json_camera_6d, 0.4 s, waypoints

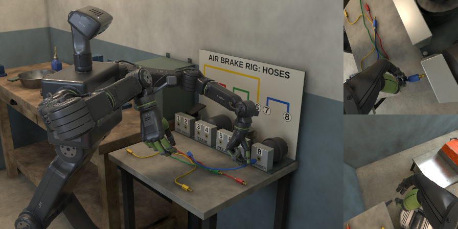R 0 97 1225, 49 65 58, -9 70 -71, 16, tips 15 31 124, 23 62 125, 6 62 126, -10 40 66, -21 39 60. L 294 193 1609, 39 91 -10, 70 -37 -61, 0, tips 15 -37 125, 25 -52 126, 6 -51 126, -10 -43 56, -22 -42 51. Base. Camera 816, -1 -93 -36
{"right": {"position": [0.000, 0.097, 1.225], "rotation": [0.867, -0.294, -0.401, -0.092, 0.698, -0.710], "gripper": 0.016, "thumb": [0.015, 0.031, 0.124], "index": [0.023, 0.062, 0.125], "middle": [0.006, 0.062, 0.126], "ring": [-0.010, 0.040, 0.066], "little": [-0.021, 0.039, 0.060]}, "left": {"position": [0.294, 0.193, 1.609], "rotation": [0.596, -0.164, 0.786, 0.702, -0.370, -0.609], "gripper": 0.000, "thumb": [0.015, -0.037, 0.125], "index": [0.025, -0.052, 0.126], "middle": [0.006, -0.051, 0.126], "ring": [-0.010, -0.043, 0.056], "little": [-0.022, -0.042, 0.051]}, "base": [0.000, 0.000, 0.000]}

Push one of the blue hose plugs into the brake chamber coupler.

{"right": {"position": [0.001, 0.097, 1.225], "rotation": [0.867, -0.294, -0.401, -0.092, 0.698, -0.710], "gripper": 0.016, "thumb": [0.015, 0.032, 0.125], "index": [0.024, 0.062, 0.125], "middle": [0.006, 0.062, 0.126], "ring": [-0.010, 0.041, 0.066], "little": [-0.021, 0.039, 0.059]}, "left": {"position": [0.301, 0.191, 1.615], "rotation": [0.594, -0.160, 0.789, 0.705, -0.370, -0.606], "gripper": 0.000, "thumb": [0.022, -0.085, 0.093], "index": [0.016, -0.026, 0.112], "middle": [0.004, -0.028, 0.109], "ring": [-0.011, -0.043, 0.055], "little": [-0.021, -0.041, 0.051]}, "base": [0.000, 0.000, 0.000]}
